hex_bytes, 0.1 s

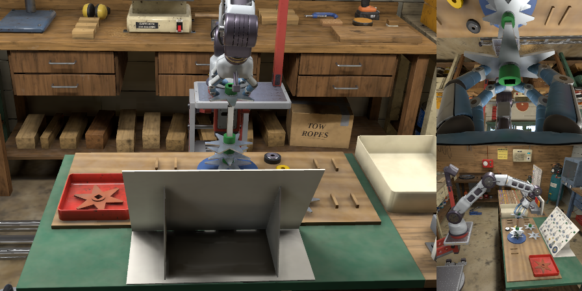R 53 570 1423, -4 81 58, -100 0 -7, 60, tips 18 -37 146, 18 38 146, -18 14 142, -18 -14 142. Base. Camera 844, 1 47 89, 100 -3 0

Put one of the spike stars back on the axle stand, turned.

8297F9831800800800A50800800800800800800800800800800800800800800800
